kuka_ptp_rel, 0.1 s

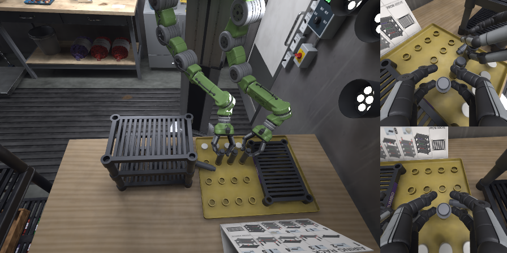R joints -55 13 37 38 131 63 -58, 538 258 129, 68 20 -71, 29 -96 0, 23, tips 18 -20 147, 18 20 146, -18 22 147, -18 -22 147. L joints 46 -17 49 62 77 -103 43, 493 376 129, 60 -38 -70, -54 -84 0, 24, tips 18 20 147, 18 -20 147, -18 -22 147, -18 22 147. Torso joints 836. Base. Camera 1058 175 947, -61 -11 -79, -26 96 7

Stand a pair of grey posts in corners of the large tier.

R: PTP_REL {A1 -0.33, A2 -0.45, A3 2.45, A4 0.81, A5 -1.39, A6 3.93, A7 -1.09}
R: GRIP(23.7)
L: PTP_REL {A1 -0.05, A2 -0.96, A3 2.27, A4 0.89, A5 0.97, A6 -2.14, A7 2.60}
L: GRIP(23.9)
